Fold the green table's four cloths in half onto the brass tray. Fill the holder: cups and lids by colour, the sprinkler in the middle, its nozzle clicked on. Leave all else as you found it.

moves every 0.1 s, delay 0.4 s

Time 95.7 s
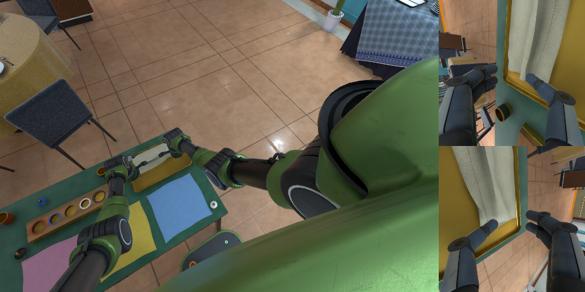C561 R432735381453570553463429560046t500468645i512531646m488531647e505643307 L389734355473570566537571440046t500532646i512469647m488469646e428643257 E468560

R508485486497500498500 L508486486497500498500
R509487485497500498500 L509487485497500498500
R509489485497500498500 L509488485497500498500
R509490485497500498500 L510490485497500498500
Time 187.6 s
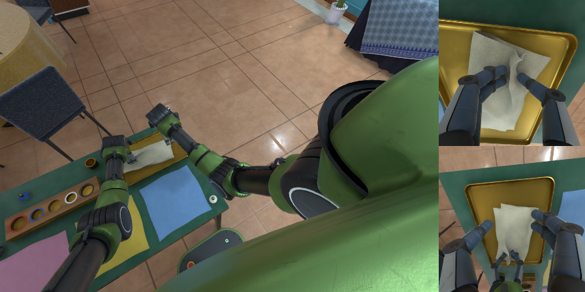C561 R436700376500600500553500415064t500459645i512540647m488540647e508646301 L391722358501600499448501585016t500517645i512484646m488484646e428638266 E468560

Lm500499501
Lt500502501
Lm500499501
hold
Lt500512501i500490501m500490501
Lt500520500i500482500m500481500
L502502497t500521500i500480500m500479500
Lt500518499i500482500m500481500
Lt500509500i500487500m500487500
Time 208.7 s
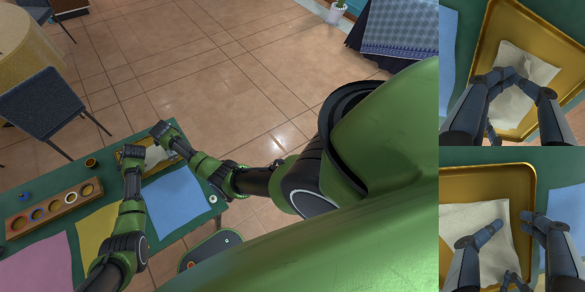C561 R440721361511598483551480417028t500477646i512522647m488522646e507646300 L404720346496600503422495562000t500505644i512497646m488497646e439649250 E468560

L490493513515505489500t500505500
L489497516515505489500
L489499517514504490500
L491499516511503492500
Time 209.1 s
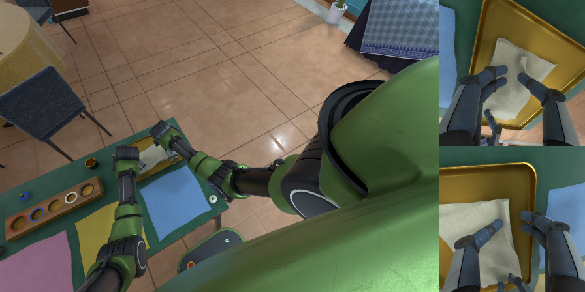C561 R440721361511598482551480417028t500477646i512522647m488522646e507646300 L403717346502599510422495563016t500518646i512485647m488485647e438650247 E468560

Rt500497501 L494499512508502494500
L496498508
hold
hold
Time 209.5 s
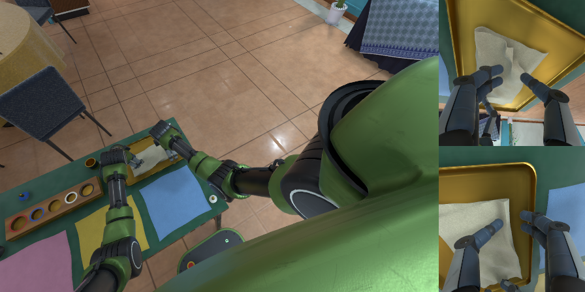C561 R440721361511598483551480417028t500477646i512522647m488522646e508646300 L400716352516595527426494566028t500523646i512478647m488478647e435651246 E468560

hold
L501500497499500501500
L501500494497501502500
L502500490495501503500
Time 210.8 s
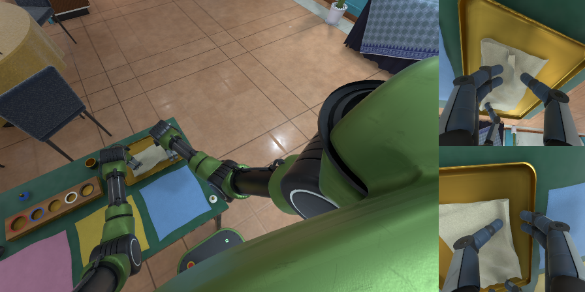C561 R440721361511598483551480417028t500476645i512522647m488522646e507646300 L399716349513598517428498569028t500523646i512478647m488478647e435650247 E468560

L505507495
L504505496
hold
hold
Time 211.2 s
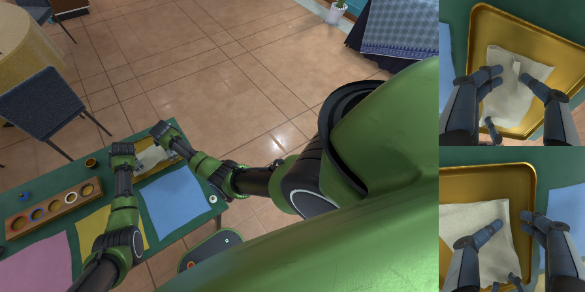C561 R440721361511598482551479417028t500477645i512522647m488522646e507646300 L400719347502600500429502570028t500523646i512478647m488478647e436647252 E468560

Rt500498501
hold
hold
L499500497500501500500
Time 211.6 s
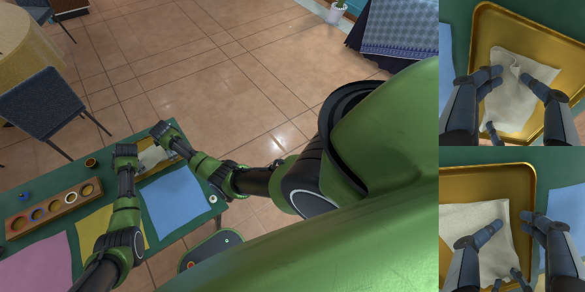C561 R440721361511598483551480417028t500476645i512522647m488522646e507647300 L401721346501600499429502570028t500523646i512478647m488478647e436648252 E468560

L498500494500502499500
L498500492499503499500
L498500492
Rt500497501
L499500497
hold
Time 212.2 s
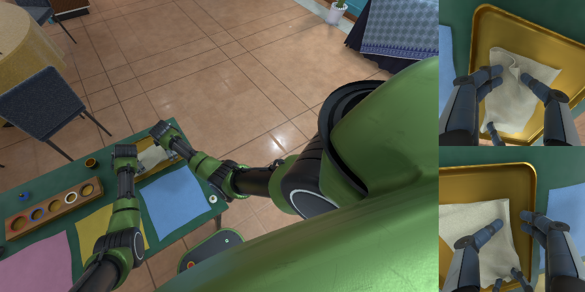C561 R440721361511598483551480417028t500477645i512522647m488522646e507646300 L401721345502600499430502571028t500523646i512478647m488478647e436648252 E468560

L500500499t500501500
hold
hold
hold
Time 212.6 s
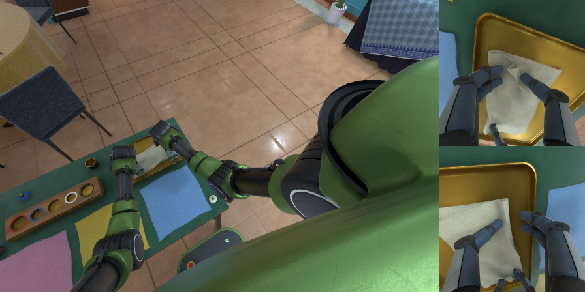C561 R440721361511598483551480417028t500477645i512522647m488522646e507646300 L400721343502600498431503572028t500523646i512478647m488478647e436649250 E468560

hold
L500501499
hold
Lt500501500
hold
hold
Lt500501500
hold
L501501499
L501502499
hold
hold
L500501499
Rt500498501
Lt500502501
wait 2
L500502499t500512501i500491500m500491500
L499502500t500523500i500483500m500483500
L498502501t500535499i500476500m500476500
L497502502t500537497i500478500m500478500
L497502502t500530496i500485500
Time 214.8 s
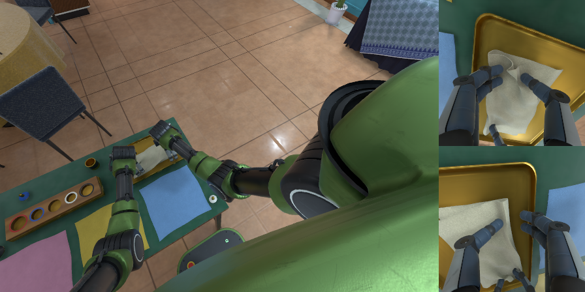C561 R440721361510598483551480417028t500477646i512522647m488522646e507646300 L400722343502600498431503572028t500523645i512478647m488478647e436649250 E468560

L497501502t500519496
L497500503t500508498
L497500503t500501500
L497500503500501500500t500495502
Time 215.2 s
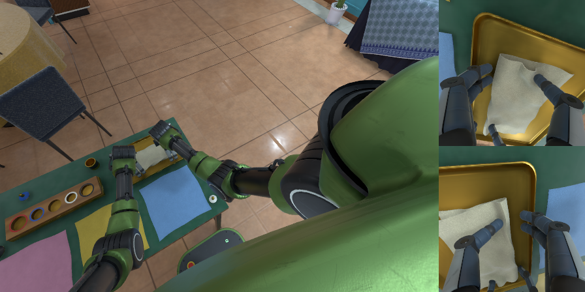C561 R440721361510598483551480417028t500477646i512522647m488522646e507646300 L400722344502600498431503572079t500552645i512456647m488456647e436648251 E468560

L498501503t500492503
L498502502t500490503
L498503502500500500500t500489502
L498503501t500489502
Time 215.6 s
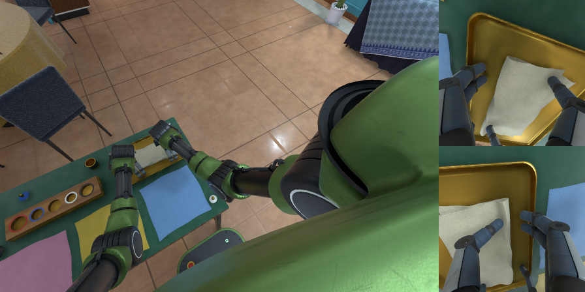C561 R440721361510598483551480417028t500477646i512522647m488522646e507646300 L399722345502600498431503572103t500569642i512449647m488449647e435647253 E468560

Rt500497500 L498502501t500489502
L498502501t500490501
L498503501t500491501
L498503501
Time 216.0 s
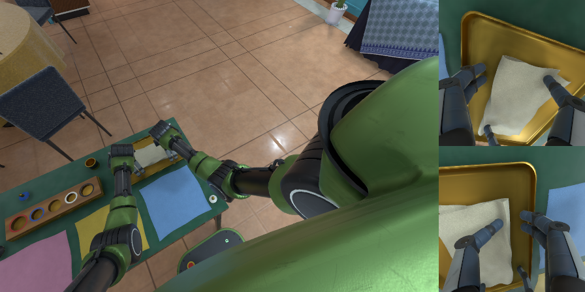C561 R440721361510598483551480417028t500477646i512522647m488522646e507646300 L398722346502600499431502573095t500562644i512449647m488449647e434647254 E468560

L498502501
L499502501
Rt500498501 L499502501
L499503501
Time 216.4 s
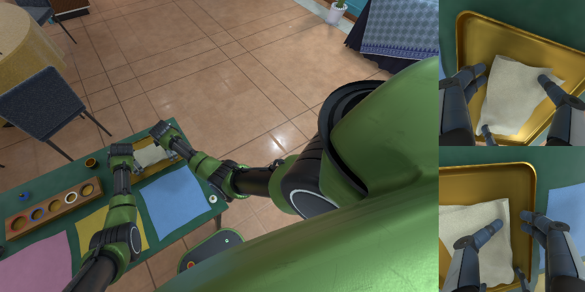C561 R440721361511598483551480417028t500476645i512522647m488522646e507646300 L396722348501600499431501573086t500552645i512449647m488449647e434646255 E468560

Lt500501500
L500503499t500503500
Rt500498501 Lt500504500
Lt500505500
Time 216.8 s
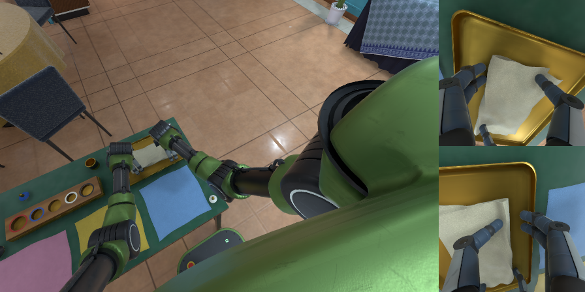C561 R440721361511598483551480417028t500476645i512522647m488522646e507646300 L396722348501600499431501573082t500548646i512449647m488449647e433645256 E468560

hold
Lt500505501
hold
Rt500498501 Lt500504500
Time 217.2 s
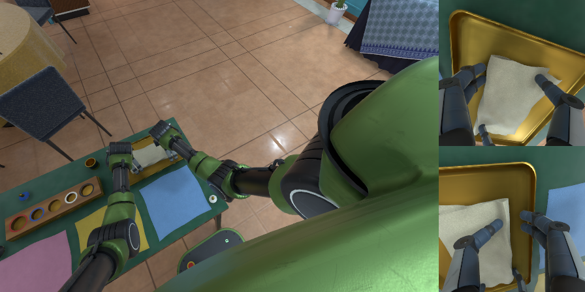C561 R440721361510598483551480417028t500476645i512522647m488522646e507646300 L395722349501600499431501573082t500549645i512449647m488449647e433645257 E468560

hold
hold
L501500499
L501497499497500498500
L500494499496501497500
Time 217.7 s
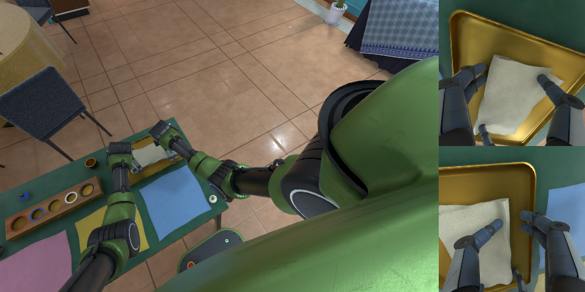C561 R440721361510598483551480417028t500476646i512522647m488522646e507646300 L395722349501600499431501573086t500553646i512449647m488449647e433645257 E468560

L498490499494502495500t500501500
L495489499494503495500
L492490498494504495500t500499500
L490493497495504495500t500498500
L489496496496503496500
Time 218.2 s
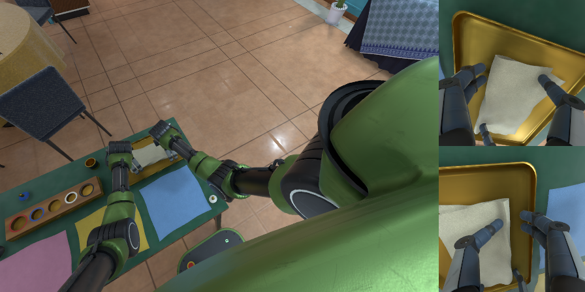C561 R440721361510598483551480417028t500477646i512522647m488522646e507646300 L395721349502600497432504573088t500554645i512449647m488449647e433645257 E468560

L491497497497502497500
L493499497
Rt500497500 L496499498
hold
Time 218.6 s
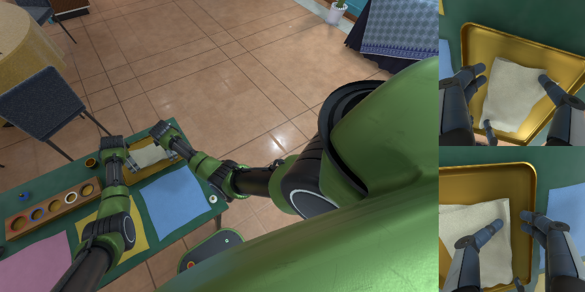C561 R440721361510598483551480417028t500477646i512522647m488522646e508647300 L393718348508599490435513575087t500554645i512449647m488449647e430642261 E468560

hold
hold
L501501499
L501503498
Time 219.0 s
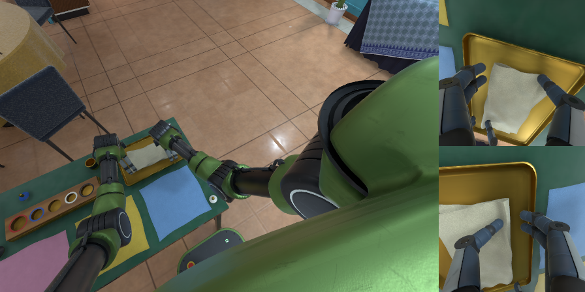C561 R440721361511598483551480417028t500477646i512522647m488522646e508647300 L391718347511599487437516576086t500553645i512449647m488449647e428640262 E468560

Rt500498501 L501504498
L501505498
hold
hold
hold
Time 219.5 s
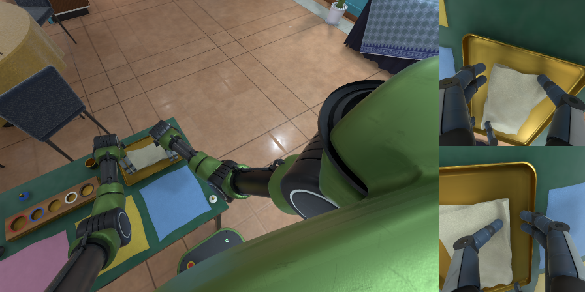C561 R440721361511598483551480417028t500476645i512522647m488522646e508647300 L390719347511599487437516576086t500553645i512449647m488449647e427640262 E468560

hold
Rt500498501 L501500499
L501501499
hold
L501502499
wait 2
Rt500498501
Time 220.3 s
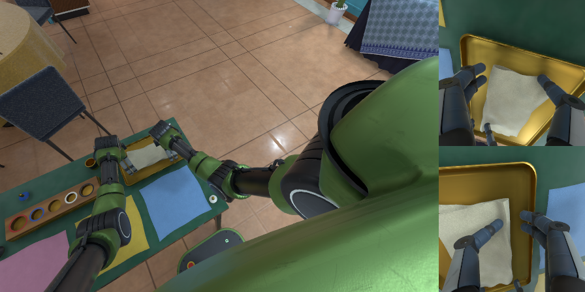C561 R440721361511598483551480417028t500477645i512522647m488522646e508647300 L390720347510599488437516576086t500553645i512449647m488449647e427640262 E468560

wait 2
L500501500
L499501501
L498501503
L498501503
L498501503
L498501503
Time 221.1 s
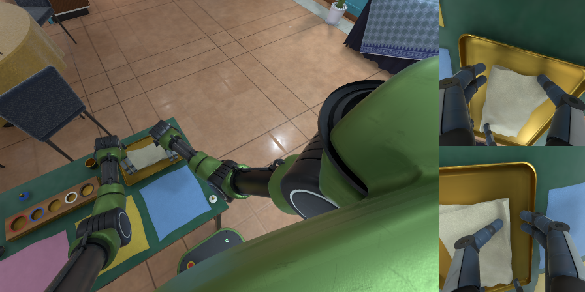C561 R440721361510598483551480417028t500477646i512522647m488522646e507646300 L390720347510599488437516576086t500552645i512449647m488449647e427640262 E468560

L498501503
L498501503
L498501503t500502501
L498501503
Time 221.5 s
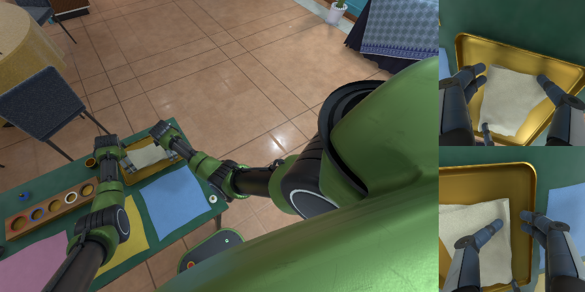C561 R440721361510598483551480417028t500477646i512522647m488522646e507646300 L389720348510599488437516576085t500551645i512449647m488449647e427639264 E468560

Lt500502500
hold
hold
Lt500502500
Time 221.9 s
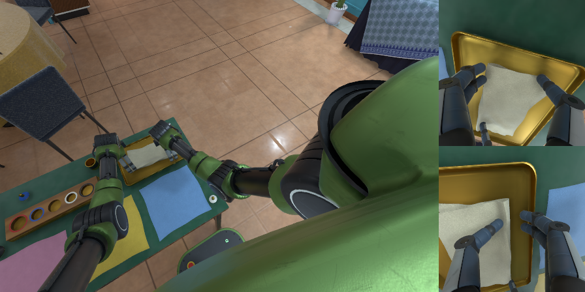C561 R440721361510598483551480417028t500477646i512522647m488522646e507646300 L388720350510599488437516576085t500552646i512449647m488449647e426637266 E468560

hold
Lt500502500
L500501500
Rt500498500 L500501501
L500501503
L500501504
L501501504
L501501504
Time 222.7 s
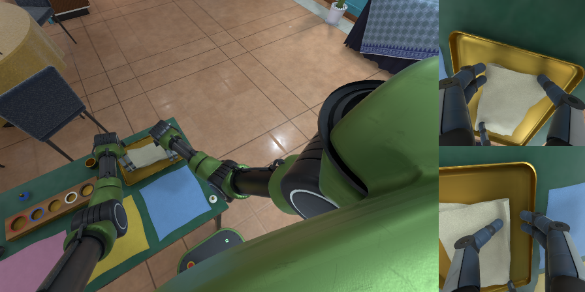C561 R440721361510598483551480417028t500477646i512522647m488522646e507646300 L388720350510599488437515576086t500552646i512449647m488449647e425636267 E468560

L501501504
L501501504
Rt500498501
L501501501
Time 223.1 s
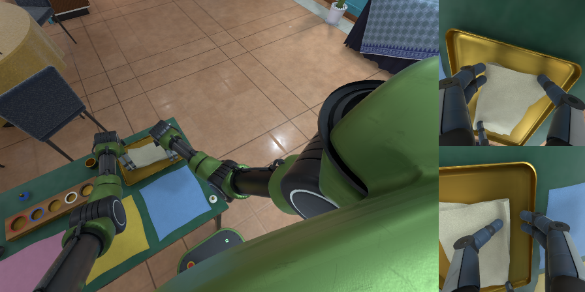C561 R440721361511598483551480417028t500477645i512522647m488522646e507646300 L388720352510599488437516576086t500553646i512449647m488449647e424634269 E468560

hold
hold
hold
hold
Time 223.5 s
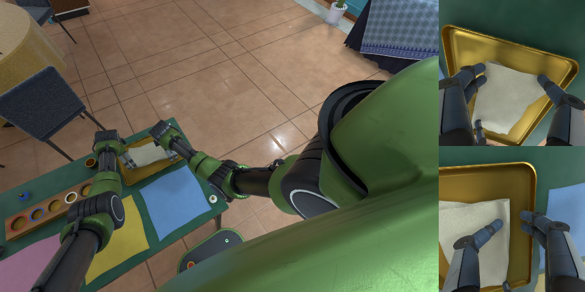C561 R440721361511598483551480417028t500476645i512522647m488522646e507646300 L388720354510599488437516576086t500553646i512449647m488449647e424632272 E468560

L501499498
L501496498
L503492499500501500500
L505489501501502500500
L510490502501502501500t500499500
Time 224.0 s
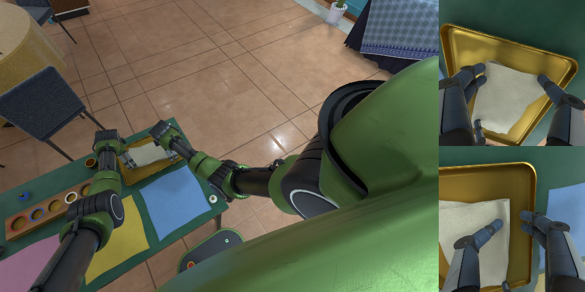C561 R440721361511598483551480417028t500476645i512522647m488522646e507647300 L388720354510599488437516576086t500553646i512449647m488449647e424632272 E468560

L512493503501502501500
L514496503501502501500
L513498503
L510499502501501501500
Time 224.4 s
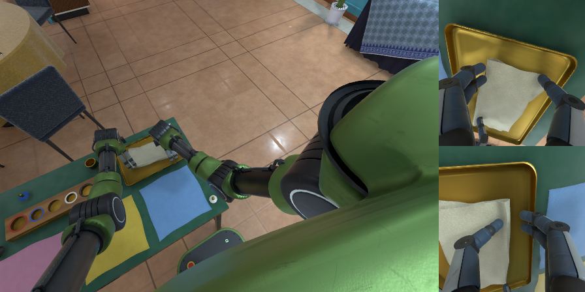C561 R440721361511598483551480417028t500477645i512522647m488522646e508647300 L389718354510599488438515577087t500554646i512449647m488449647e425633270 E468560

L507499502
hold
L502499500
hold
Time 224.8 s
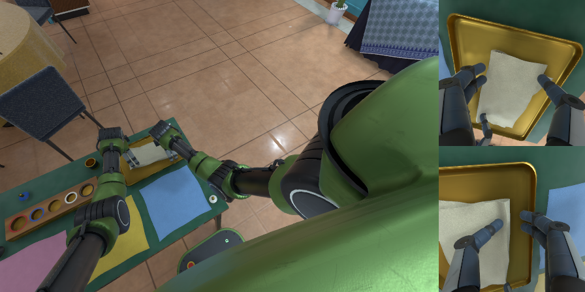C561 R440721361511598483551480417028t500477645i512522647m488522646e508647300 L393717355508599489439514578087t500553646i512449647m488449647e427635269 E468560

hold
R501495499
R501489501
R498487509501501500500
R494489518501502500500t500501500
R490493525502502501500 L501499498
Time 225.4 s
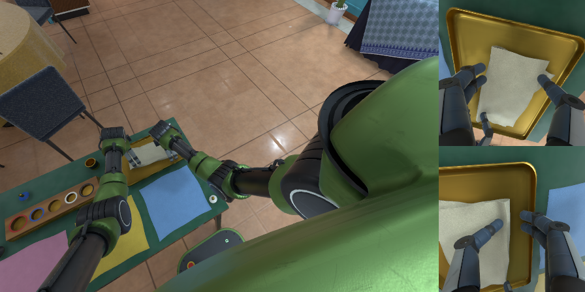C561 R440721361511598483551480417028t500477645i512522647m488522646e508647300 L394717356508599489439513578087t500553646i512449647m488449647e428635269 E468560

R489497529501502501500t500502499
R488499529
R490499527501501501500
R492499521
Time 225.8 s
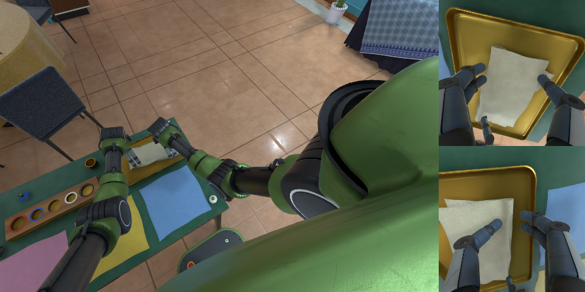C561 R439718363510598483550480416030t500475646i512522647m488522646e507646301 L394717356508599489439513578087t500553646i512449647m488449647e428635269 E468560

R495499515
hold
R499499503501501500500
hold
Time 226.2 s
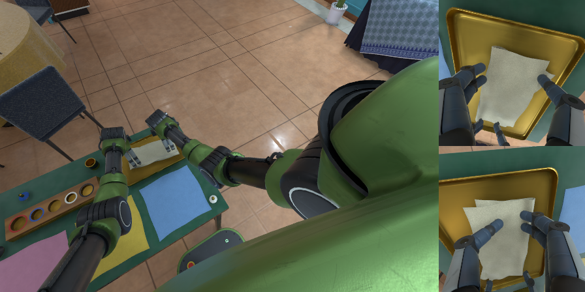C561 R435717373509598483549481415028t500477645i512522647m488522646e500639309 L394717356508599489439513578087t500553646i512449647m488449647e428636269 E468560

R501499499
hold
hold
hold
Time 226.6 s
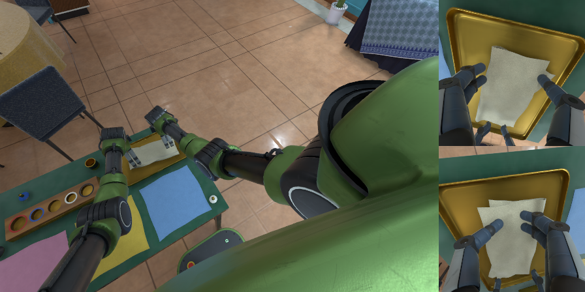C561 R434717377509598484549482415028t500477645i512522647m488522646e498635313 L394717356508599489439513578087t500553646i512449647m488449647e428636268 E468560

R501499502 L499499501
R501499507500499500500 L498499504501501500500
R501500512 L496500507
R502501516 L496501508
R502505515 L496503507
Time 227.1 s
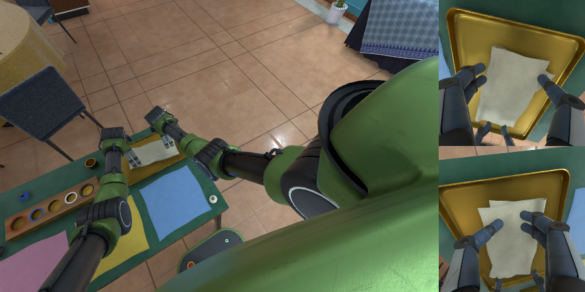C561 R434717377509598484548482414028t500477645i512522647m488522646e498636312 L394717356508599489439513578087t500553646i512449647m488449647e428636269 E468560

R502507512 L498505504
R502507507 L499505502
R502505503 L500505500
R501502500501500501500
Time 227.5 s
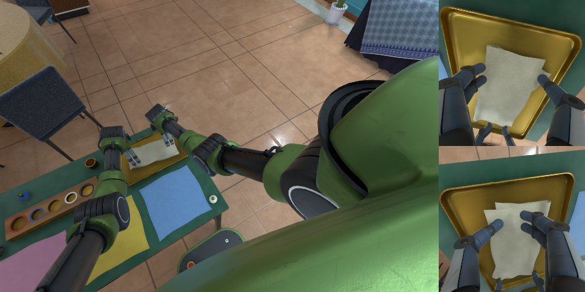C561 R434718381509598484549482415028t500477645i512522647m488522646e496632316 L393717358508599490440513579087t500553646i512449647m488449647e427633271 E468560

hold
R501499498
hold
hold
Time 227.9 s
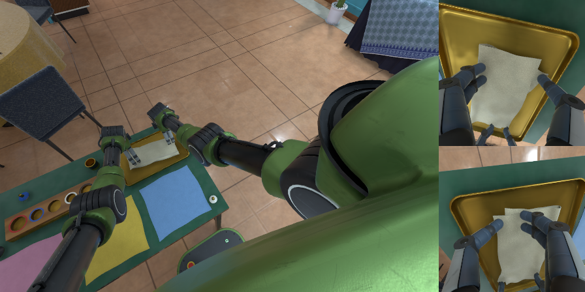C561 R434720384509598484549482415028t500477645i512522647m488522646e493626320 L392719359508599490440513579087t500553646i512449647m488449647e426629275 E468560

hold
R502499498t500499501
R502499497 L501498498
hold
R502499497 L501498497
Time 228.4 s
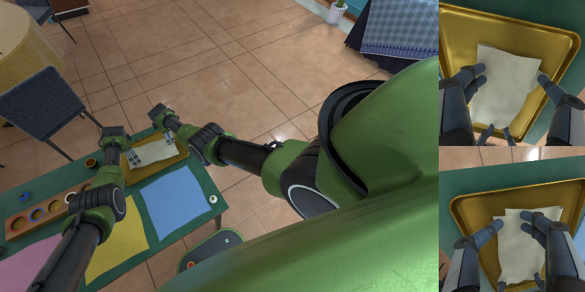C561 R434721384509598485549483415027t500477645i512522647m488522646e493627320 L392720359508599490440513579087t500553646i512449647m488449647e426629275 E468560

hold
Rt500499500
hold
hold
hold
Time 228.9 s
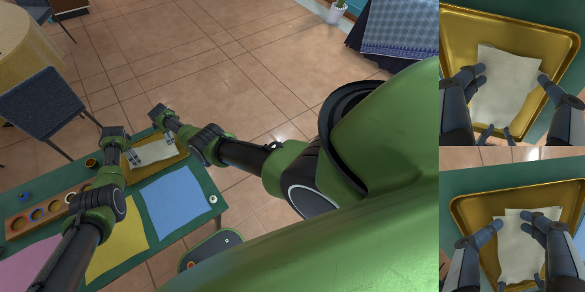C561 R434721384508599485549483414028t500477646i512522647m488522646e493627320 L392720359508599490440513579087t500553646i512449647m488449647e426629275 E468560

L501500499
hold
L501501499
L501501498
L501501498
hold
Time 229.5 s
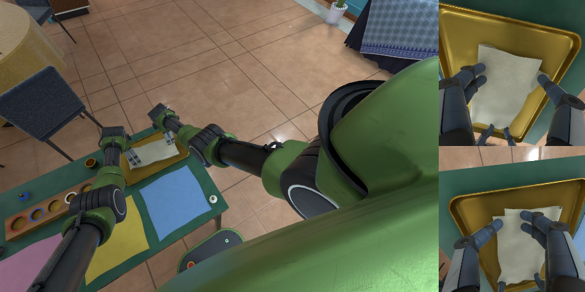C561 R434721384508599485549483415028t500476646i512522647m488522646e493628320 L392720359508599490440513579087t500553646i512449647m488449647e426629275 E468560

hold
hold
R502500499 L499500497
L498500496t500499500
L498500495500500500500
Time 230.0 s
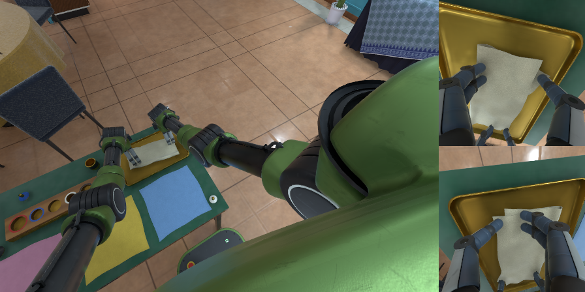C561 R434721384508599485549483415028t500476646i512522647m488522646e493628320 L392720359508599490440512579086t500553646i512449647m488449647e425629275 E468560

R503499499 L498500494
L498500494
L497499495
R503500499 L497499495
L497499495
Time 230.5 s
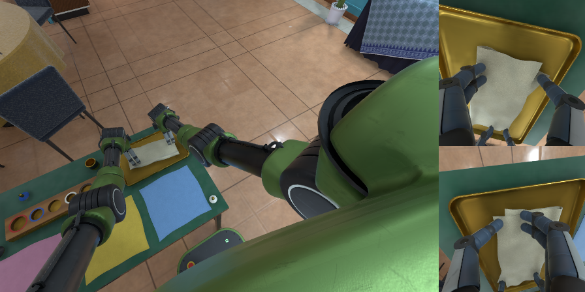C561 R434721384508599485549483415028t500477645i512522647m488522646e493627320 L392721359507599491440512579086t500552646i512449647m488449647e425629275 E468560

L497499495
R503499499 L498499496
L499500497
hold
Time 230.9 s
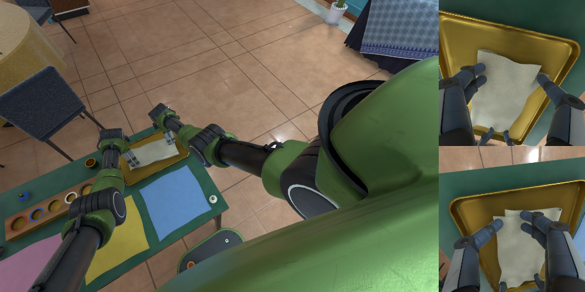C561 R435721385508599485549483415028t500477645i512522647m488522646e494628320 L391721358507599491440512579086t500552645i512449647m488449647e425631273 E468560

hold
Lt500501500
L500499498
hold
